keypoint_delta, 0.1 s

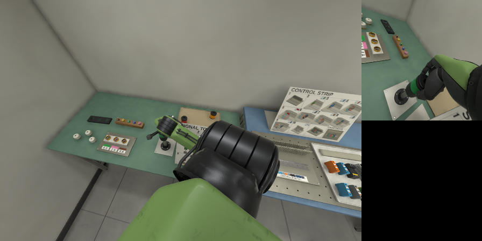R -113 602 358, -1 100 0, -40 0 91, 27, tips 8 18 123, 17 75 126, 6 45 69, -10 41 62. Base. Head -52 54. Camera 814, 0 81 59, 100 0 0

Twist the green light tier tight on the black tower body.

R504500503503499492499499506t509496501i496505500m500500500r500500499 B500500500 E501500
